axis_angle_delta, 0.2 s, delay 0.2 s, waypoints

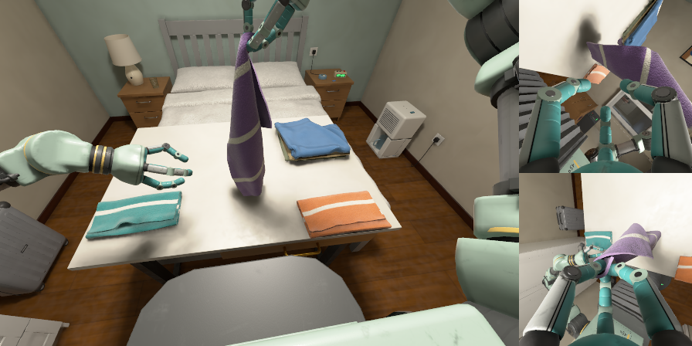R 558 -59 1321, 15 57 -81, -49 -67 -56, 0, tips 0 -7 147, 1 8 145, -7 4 148. L 472 141 1059, 20 -82 -54, 94 0 34, 50, tips 0 33 146, 29 -17 146, -29 -16 146. Base. Head -8 48. Camera 104 -10 1433, 66 -9 -75, -14 -99 0

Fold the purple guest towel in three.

right position: 0.0 0.0 0.0; rotation: 0.55 0.32 -0.77 0.7; gripper: 4.3; thumb: 0.0 3.1 -2.1; index: -2.7 -2.3 -2.9; middle: 3.6 -2.1 -3.5
left position: 0.0 0.0 0.0; rotation: 0.72 0.46 0.53 0.5; thumb: 0.0 0.0 0.0; index: 0.0 0.0 0.0; middle: 0.0 0.0 0.0
base: 0.0 0.0 0.0
head: -0.1 0.0
